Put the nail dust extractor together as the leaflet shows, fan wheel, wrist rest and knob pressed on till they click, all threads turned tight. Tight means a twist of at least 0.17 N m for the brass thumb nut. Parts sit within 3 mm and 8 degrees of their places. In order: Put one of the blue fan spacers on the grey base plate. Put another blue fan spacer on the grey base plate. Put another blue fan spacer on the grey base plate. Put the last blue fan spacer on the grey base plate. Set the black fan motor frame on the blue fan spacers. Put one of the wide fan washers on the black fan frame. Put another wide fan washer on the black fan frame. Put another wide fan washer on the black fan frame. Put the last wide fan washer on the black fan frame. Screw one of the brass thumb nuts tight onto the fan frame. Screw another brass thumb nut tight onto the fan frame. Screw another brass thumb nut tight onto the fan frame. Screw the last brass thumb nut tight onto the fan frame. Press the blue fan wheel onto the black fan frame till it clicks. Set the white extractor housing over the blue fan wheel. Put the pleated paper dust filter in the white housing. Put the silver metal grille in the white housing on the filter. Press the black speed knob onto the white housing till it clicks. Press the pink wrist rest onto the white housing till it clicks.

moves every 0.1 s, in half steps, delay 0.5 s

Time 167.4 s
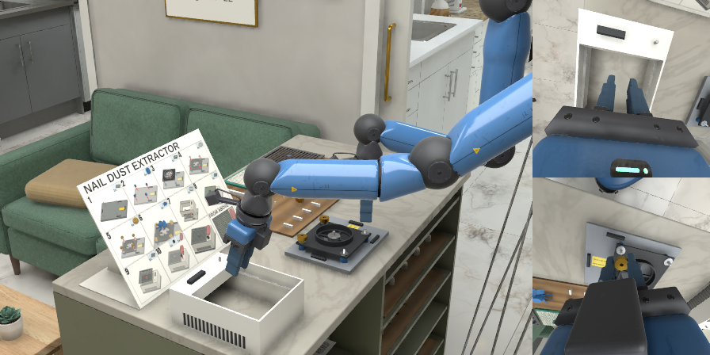C524 R558697628500600500488500401024e636653637 L481685554474595517553500585024e575620536

hold
hold
R500500500500546500500
R500502500500592500500
R500502500500606500500
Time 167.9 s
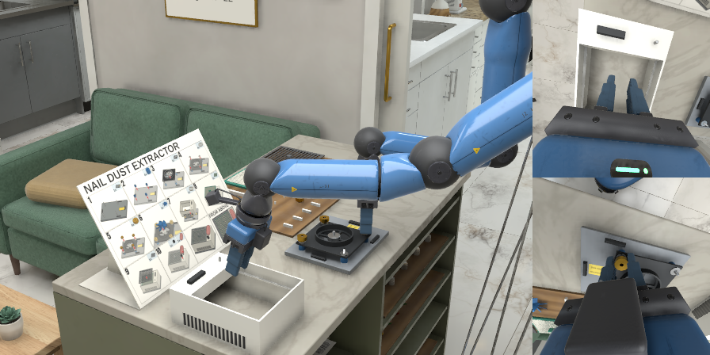C524 R559704628500600500488500401024e638653637 L481685554474595517553500585024e575620536

R500500500500608500500
R500500500500608500500
R500502500500608500500
R500502500500608500500
R500502500500608500500
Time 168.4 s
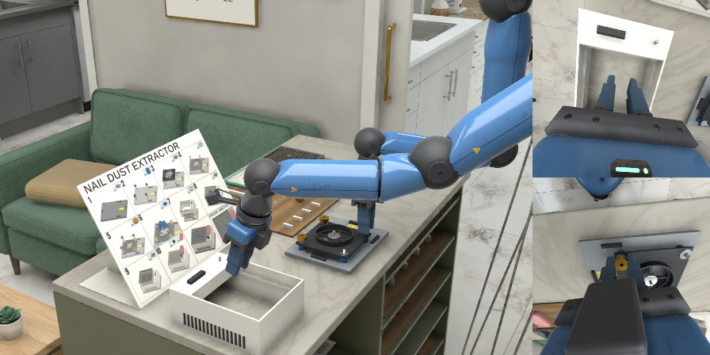C524 R558704628500600500438500422024e638653637 L481685554474595517553500585024e575620536

R500502500500608500500
R500500500500608500500
R500500500500608500500
R500502500500608500500
R500502500500608500500
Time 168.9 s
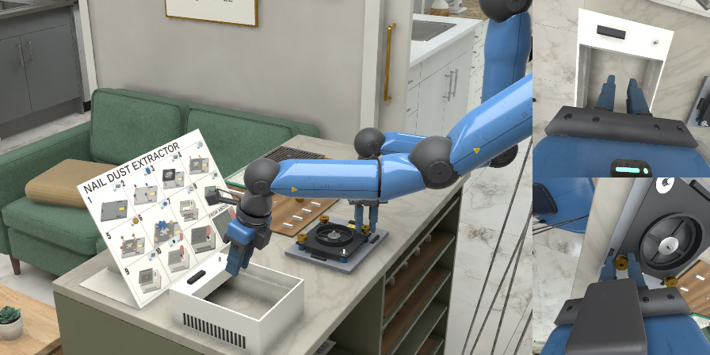C524 R558704628500600500401500515024e638653637 L481685554474595517553500585024e575620536

R500502500500608500500
R500502500500606500500
R500502500500606500500
R500502500500608500500
R500502500500608500500
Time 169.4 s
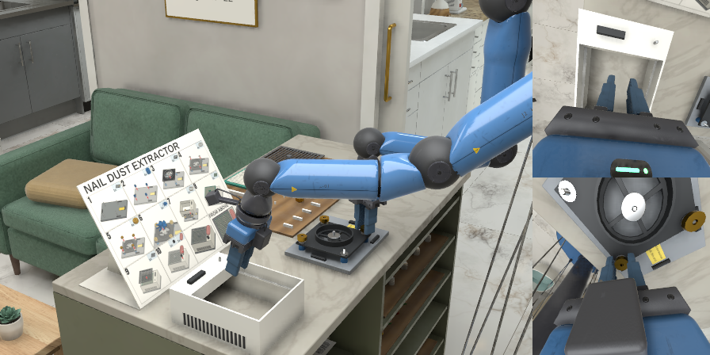C524 R558704628500600500463500593024e637653637 L481685554474595517553500585024e575620536

R502502500500608500500
R502502500500608500500
R502502500500608500500
R502502500500608500500
R502502500500608500500
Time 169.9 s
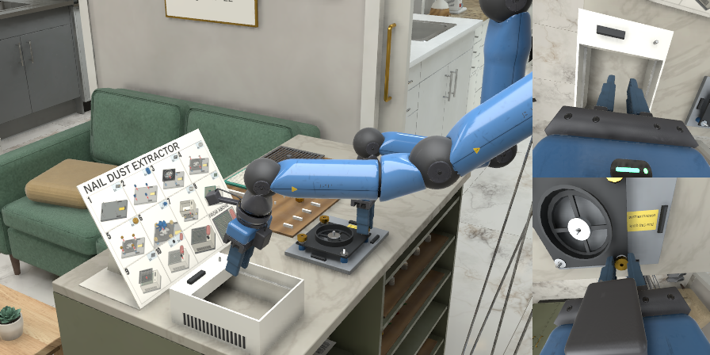C524 R558704628500600500561500579024e637653637 L481685554474595517553500585024e575620536

R502502500500608500500
R500502500500608500500
R500502500500608500510
R500502498500608500508
R500502498500600500500
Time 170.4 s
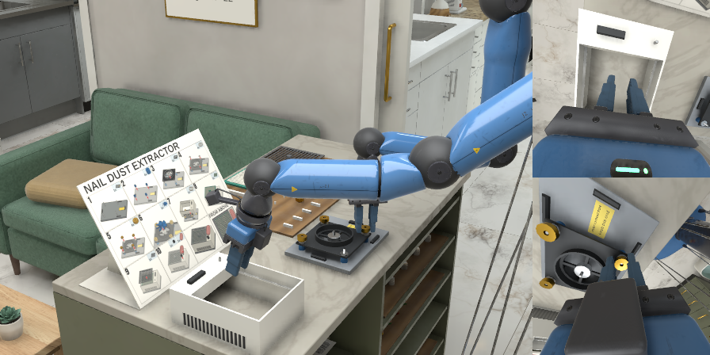C524 R558704628500600500599500487024e637653637 L481685554474595517553500585024e575620536

R500502500500562500500
hold
hold
hold
hold
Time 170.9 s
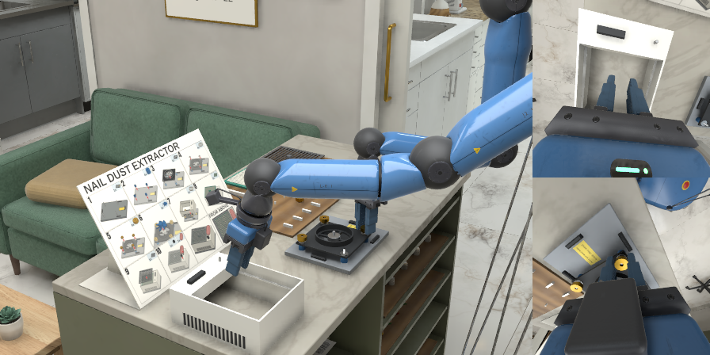C524 R559704628500600500541500409024e638653637 L481685554474595517553500585024e575620536

hold
R500498500500454500500
R500498500500408500500
R500500500500394500500
R500500500500392500500
R500500500500392500500
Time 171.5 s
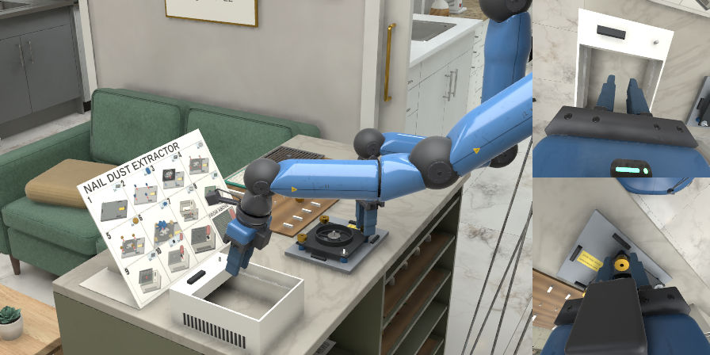C524 R558704628500600500533500406032e638653637 L481685554474595517553500585024e575620536

R500500500500394500500
R498500500500392500500
R498498500500392500500
R500498500500392500500
R502500500500392500500
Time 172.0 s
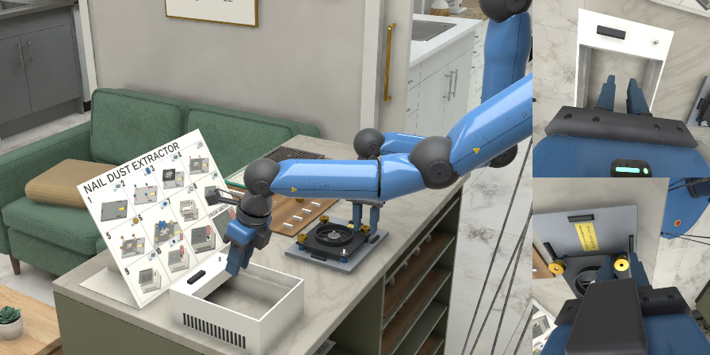C524 R558704628500600500597500474032e638653637 L481685554474595517553500585024e575620536

R500500498500394500500
R500500498500394500500
R500500500500392498500
R502500500500392498500
R500498500500392500500
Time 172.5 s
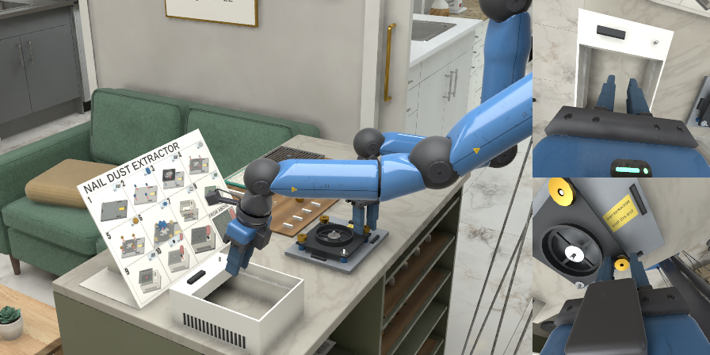C524 R558704628500600500571500571032e638653637 L481685554474595517553500585024e575620536

R500500500500392500500
R502500500500392500500
R502500500500392500500
R500498500500392500500
R500498500500392500500
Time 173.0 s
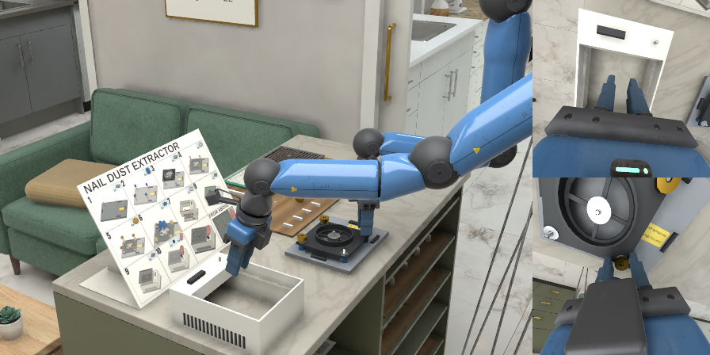C524 R558704628500600500475500597032e637653637 L481685554474595517553500585024e575620536

R500500500500394500500
R502500500500394500500
R502500500500392500500
R500500500500392500500
R500500500500392500500
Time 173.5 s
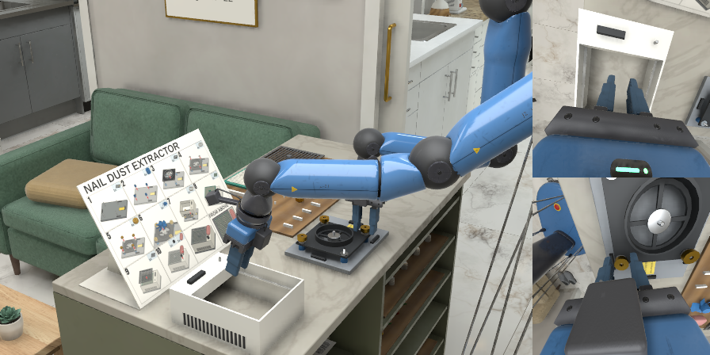C524 R558704628500600500404500527032e637653637 L481685554474595517553500585024e575620536

R500498500500392500480
R500498500500392500500
R500500500500408500500
R500500500498486500500
R500500500500566500500
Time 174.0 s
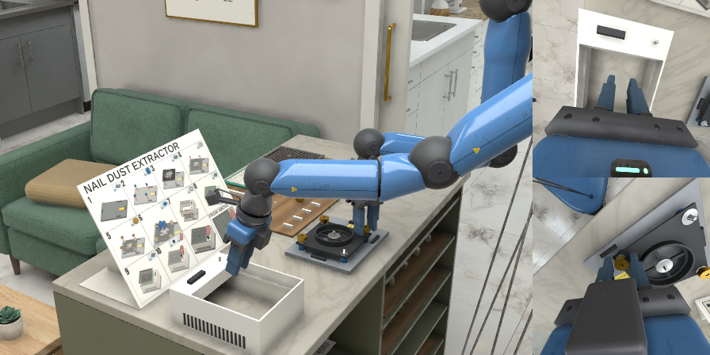C524 R558704628500600500428500431032e637653637 L481685554474595517553500585024e575620536

R500500500500600500500
R500500500500608500500
R500500500500608500500
R500500500500608500500
R500500500500608500500
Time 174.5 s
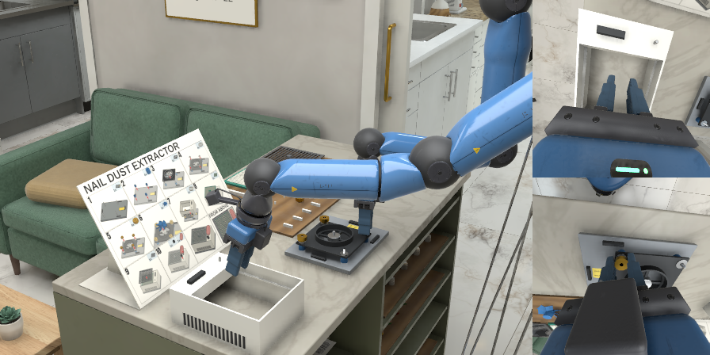C524 R558704628500600500455500411024e637653637 L481685554474595517553500585024e575620536

R500500500500608500500
R500500500500608500500
R500500500500608500500
R500500500500608500500
R500500500500608500500
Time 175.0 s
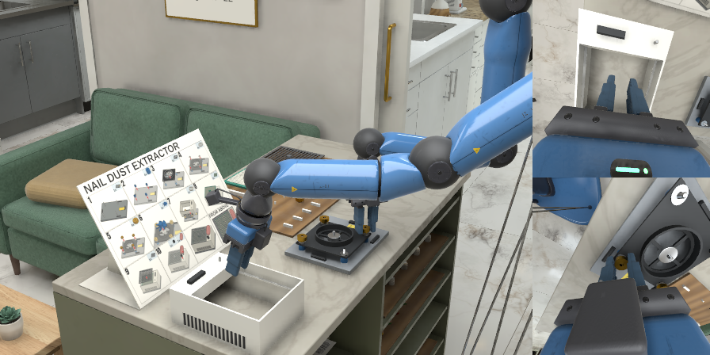C524 R558704628500600500400500494024e637653637 L481685554474595517553500585024e575620536

R500500500500608500500
R500500500500608500500
R500500500500608500500
R500500500500606500500
R500500500500608500500
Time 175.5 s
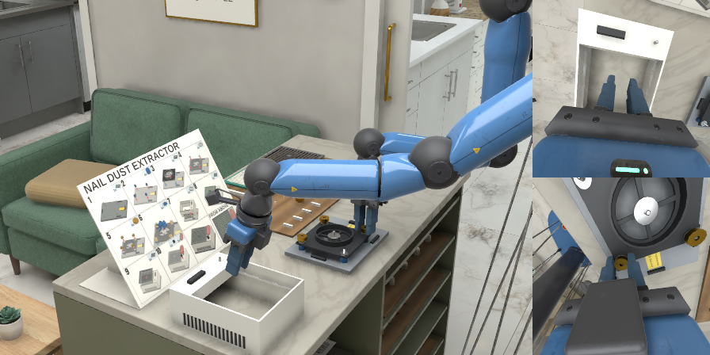C524 R558704628500600500444500583024e637653637 L481685554474595517553500585024e575620536

R500500500500608500500
R500500500500608500500
R500500500500608500500
R500500500500608500500
R500500500500608500500
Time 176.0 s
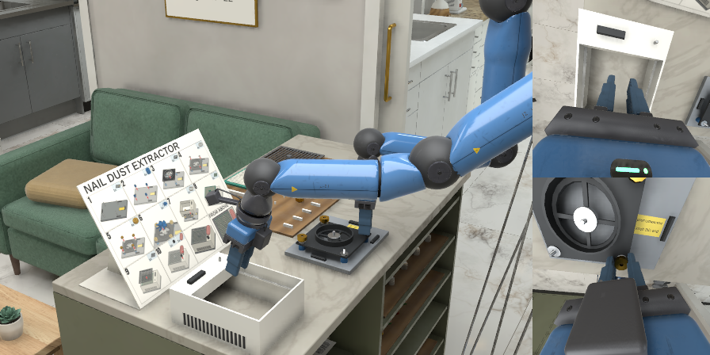C524 R558704628500600500543500590024e638653637 L481685554474595517553500585024e575620536

R500500500500608500500
R500500500500608500500
R500500500500608500500
R500500500500608500510
R500500500500606500508
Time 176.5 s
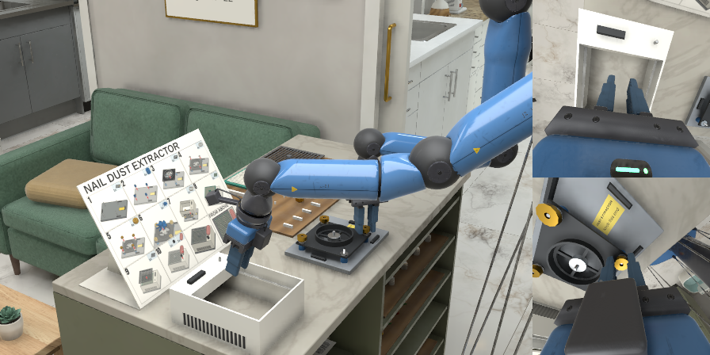C524 R558704628500600500600500507024e638653637 L481685554474595517553500585024e575620536

R500500500500600500500
R500500500500562500500
R500500500500520500500
hold
hold
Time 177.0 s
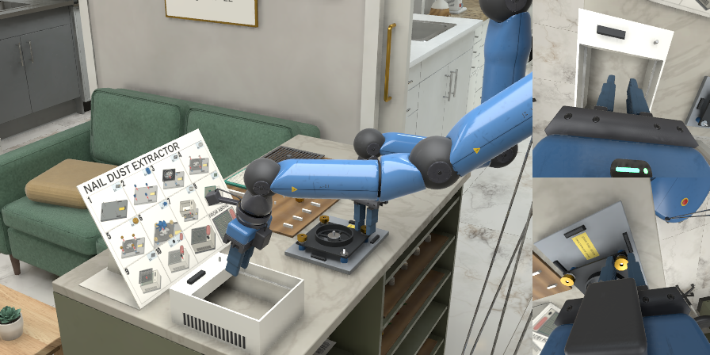C524 R558704628500600500557500418028e638653637 L481685554474595517553500585024e575620536

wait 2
R500500500500454500500
R500500500500408500500
R502498500500394500500
R502498500500392500500
R500500500500392500500
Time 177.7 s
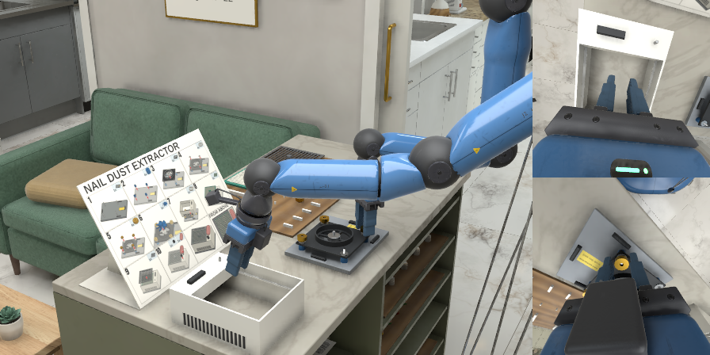C524 R558704628500600500532500405032e637653637 L481685554474595517553500585024e575620536

R500500500500392500500
R500500500500392500500
R500500500500392500500
R500498500500392498500
R500498500500392498500
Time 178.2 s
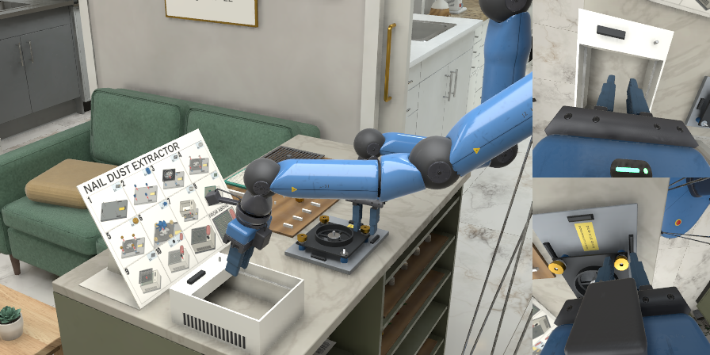C524 R558704628500600500597500474032e638653637 L481685554474595517553500585024e575620536

R500500500500392500500
R502500500500394500500
R502500500500392500500
R500500500500392500500
R500500500500392500500
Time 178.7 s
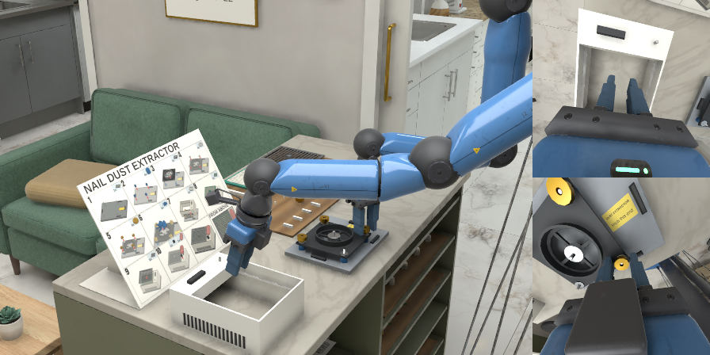C524 R558704628500600500571500570032e637653637 L481685554474595517553500585024e575620536

R500498500500392500500
R500498500500392500500
R500500500500394500500
R500500500500392500500
R500500500500392500500
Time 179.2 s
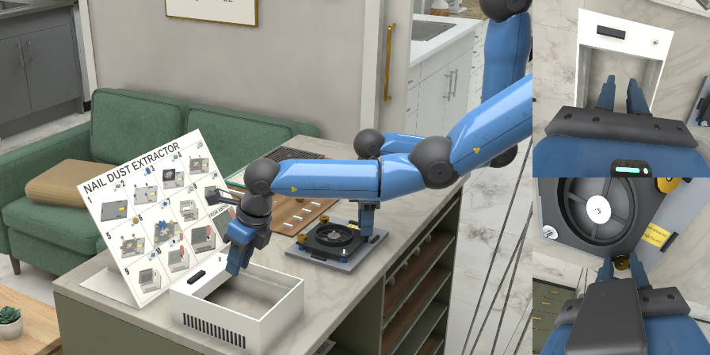C524 R558704628500600500475500597032e638653637 L481685554474595517553500585024e575620536

R500500500500392500500
R502498500500392500500
R502498500500392500500
R500500500500392500500
R500500500500394500500
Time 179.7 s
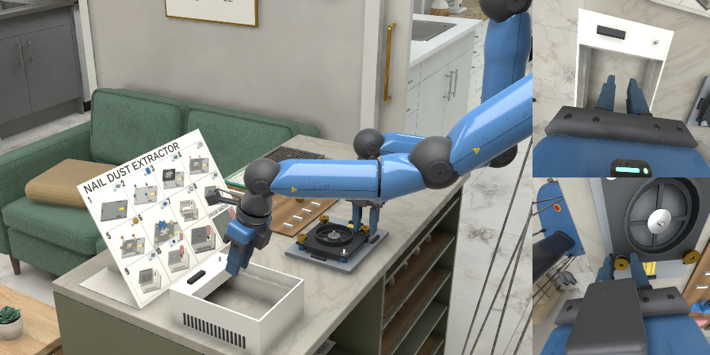C524 R558704628500600500404500527032e637653637 L481685554474595517553500585024e575620536

R500500500500392500480
R500500500500392500500
R500500500500408500500
R500498500500484500500
R500500500500566500500
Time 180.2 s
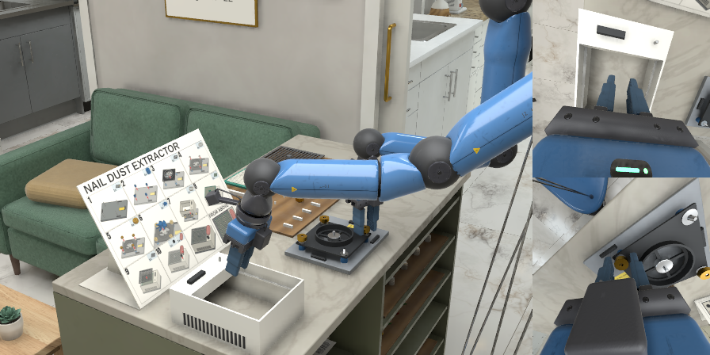C524 R558704628500600500428500431032e637653637 L481685554474595517553500585024e575620536

R500500500500602502500
R500500500500608502500
R500500500500608500500
R500500500500608500500
R500500500500608500500
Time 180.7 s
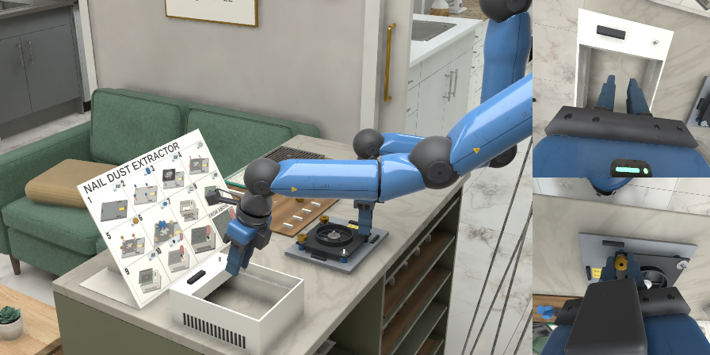C524 R558704628500600500456500410022e637653637 L481685554474595517553500585024e575620536

R500500500500608500500
R500500500500608500500
R500500500500608500500
R500500500500608500500
R500500500500608500500
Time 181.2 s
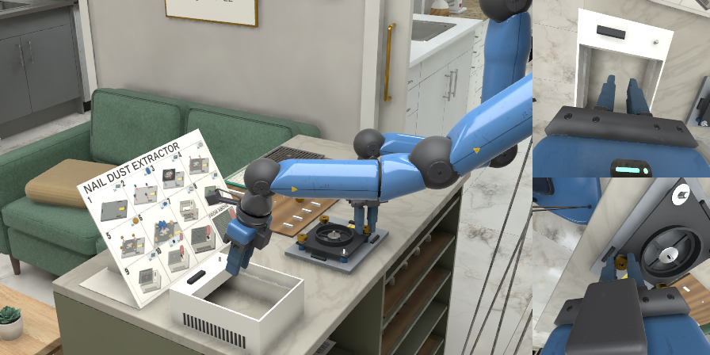C524 R558704628500600500400500493022e637653637 L481685554474595517553500585024e575620536

R500500500500608500500
R500500500500608500500
R500500500500608500500
R500500500500608500500
R500500500500608500500
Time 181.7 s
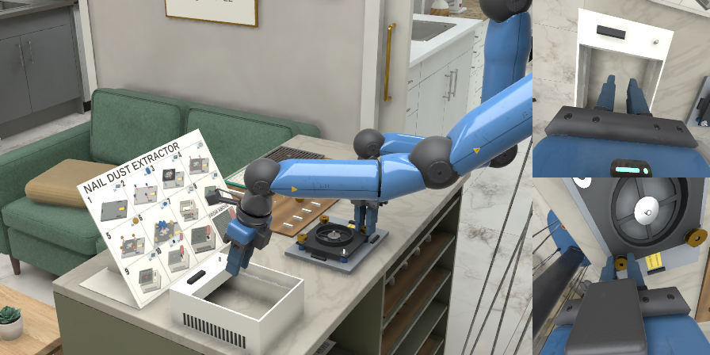C524 R558704628500600500444500583022e637653637 L481685554474595517553500585024e575620536

R500500500500608500500
R500500500500608500500
R500500500500608500500
R500500500500608500500
R500500500500608500500
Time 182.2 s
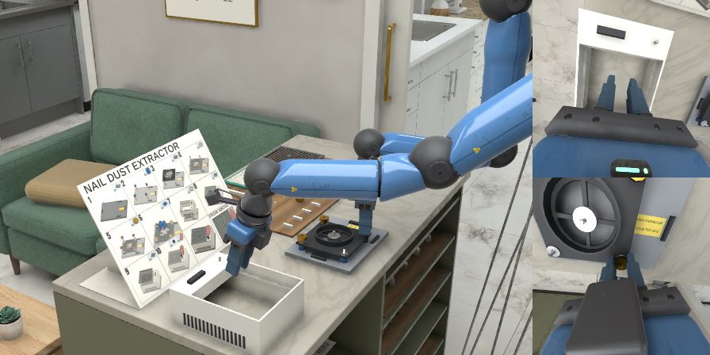C524 R558704628500600500543500590022e637653637 L481685554474595517553500585024e575620536

R500500500500608500500
R500500500500606500500
R500500500500608500500
R500500500500608500510
R500500500500608500500
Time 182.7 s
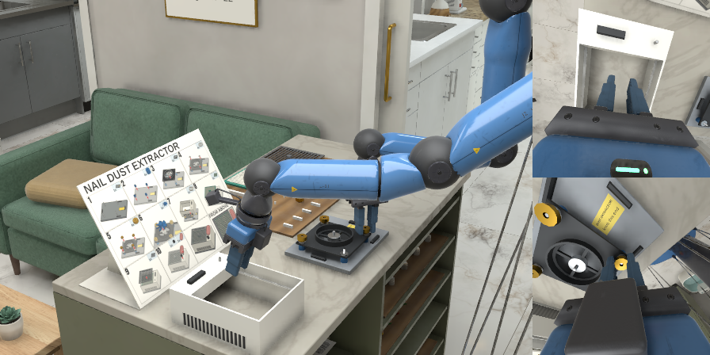C524 R558705628500600500600500508022e638653637 L481685554474595517553500585024e575620536

R500500500500600500500
R500500500500562500500
hold
hold
hold
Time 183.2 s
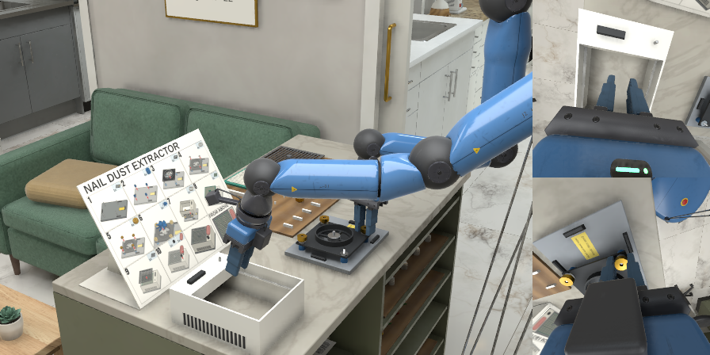C524 R558705628500600500557500418022e638653637 L481685554474595517553500585024e575620536

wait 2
R502498500500454500500
R500498500500408500500
R500500500500394500500
R500500500500392500500
R502500500500392500500
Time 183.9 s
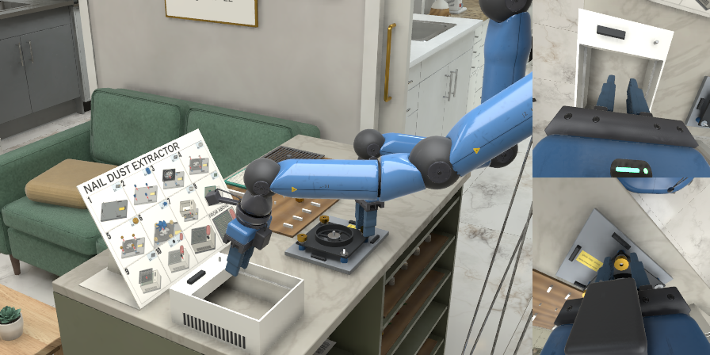C524 R558705628500600500533500406032e638653637 L481685554474595517553500585024e575620536

R502498500500392500500
R500498500500394500500
R500500500500392500500
R500500500500392500500
R500500500500392500500
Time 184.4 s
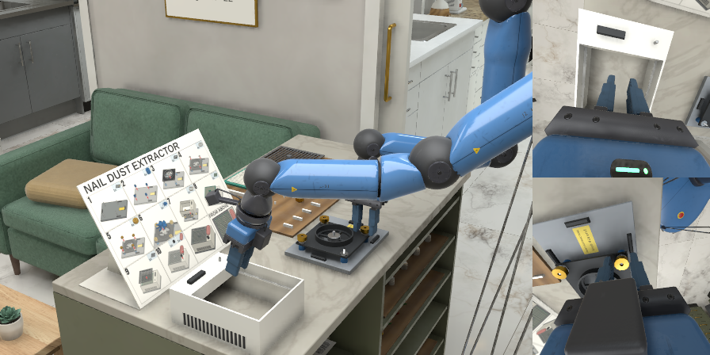C524 R558705628500600500593500464032e638653637 L481685554474595517553500585024e575620536

R500500500500392500500
R500500500500394500500
R500498500500394500500
R500498500500392500500
R502500500500392500500
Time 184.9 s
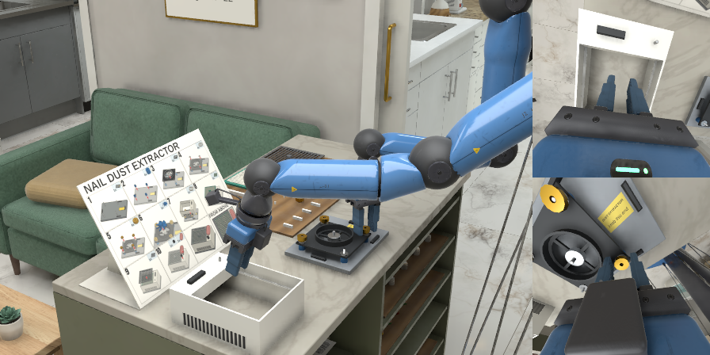C524 R558704628500600500578500563032e638653637 L481685554474595517553500585024e575620536

R502500500500392500500
R500500500500392500500
R500500500500392500500
R500500500500392500500
R500498500500394500500
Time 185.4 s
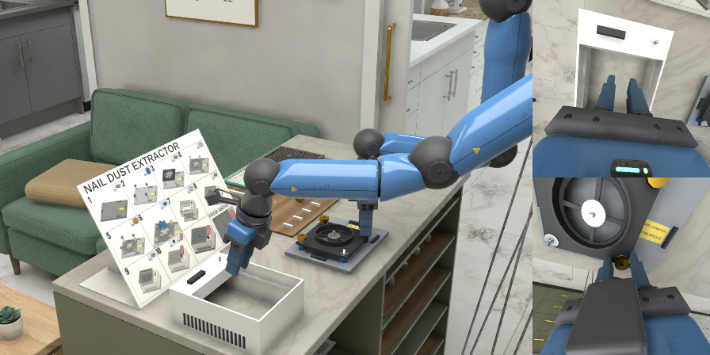C524 R558704628500600500485500599032e637653637 L481685554474595517553500585024e575620536

R500498500500392500500
R502500500500392502500
R502500500500392502500
R500500502500392500500
R500500500500394500500
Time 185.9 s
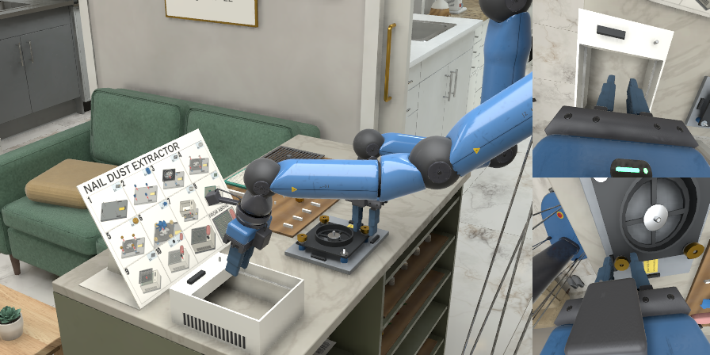C524 R558705628500600500407500537032e637653637 L481685554474595517553500585024e575620536

R500500500500392500480
R500498500500392500500
R500498500500408500500
R500500500500484500500
R500500500500566500500
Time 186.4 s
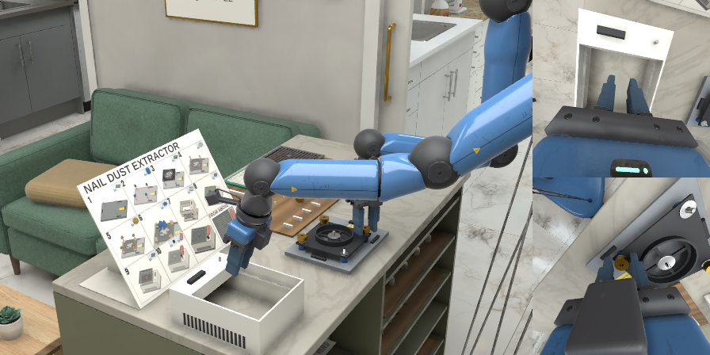C524 R558705628500600500421500439032e637653637 L481685554474595517553500585024e575620536

R500500500500602500500
R500500500500608500500
R500500500500608500500
R500500500500608500500
R500500500500608500500
